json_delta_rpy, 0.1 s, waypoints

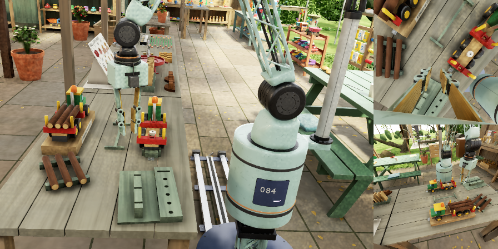R 97 -551 147, -1 2 -100, -52 85 2, 31. Base. Camera 1236 -369 667, -92 2 -40, -1 100 7

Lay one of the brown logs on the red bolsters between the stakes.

{"arm": {"position": {"x": 36.1, "y": -63.8, "z": -18.6}, "rotation": {"roll": -0.6, "pitch": -0.8, "yaw": 2.1}}, "base": {"forward": -0.1, "left": -0.1, "turn_left": 0.0}}
